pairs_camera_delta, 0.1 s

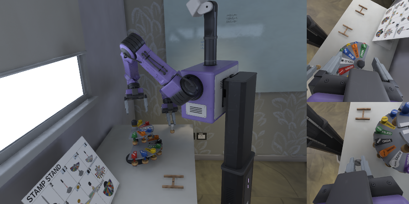R 113 129 1391, 14 94 -30, -99 11 -11, 20. L -88 48 1252, 15 94 -30, -98 11 -14, 94. Base. Camera 730, -7 -95 -31

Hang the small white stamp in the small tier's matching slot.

R: position x=-56 y=-12 z=-57 rotation rx=-0.2 ry=+0.1 rz=+0.4 grip=-20 | L: position x=-49 y=-29 z=-7 rotation rx=-0.2 ry=-2.8 rz=-0.9 | base forward=+0 left=+0 turn_left=+0.0
